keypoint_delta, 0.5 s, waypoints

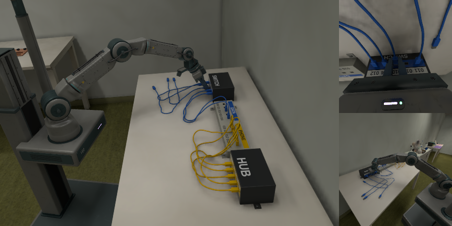R 140 764 1440, 47 88 0, -1 0 100, 13. Base. Camera 816, -4 54 84, 100 8 0

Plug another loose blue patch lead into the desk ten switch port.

R511502498505497513506496488 B500500500
